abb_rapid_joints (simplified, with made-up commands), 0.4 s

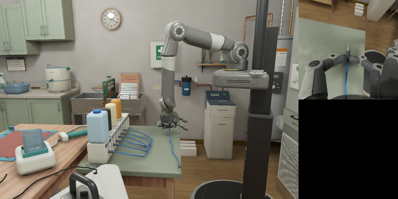R joints -38 67 -3 113 125 -43 90, 442 64 769, 16 -62 -77, -92 -37 10, 6, tips 0 -17 158, 30 115 165, 0 12 160, -30 109 169. Torso joints 871. Camera -16 1428 1276, 40 -89 -21, -92 -40 -2
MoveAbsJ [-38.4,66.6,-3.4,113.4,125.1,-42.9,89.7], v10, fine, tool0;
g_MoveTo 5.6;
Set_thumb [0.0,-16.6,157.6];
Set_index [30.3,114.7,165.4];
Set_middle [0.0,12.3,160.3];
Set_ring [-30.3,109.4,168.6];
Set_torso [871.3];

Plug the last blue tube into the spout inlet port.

MoveAbsJ [-48.4,66.8,-9.0,118.2,113.3,-44.2,96.6], v100, fine, tool0;
g_MoveTo 0.0;
Set_thumb [0.0,-9.5,153.8];
Set_index [30.3,107.7,169.8];
Set_middle [0.0,1.3,154.3];
Set_ring [-30.3,97.5,175.6];
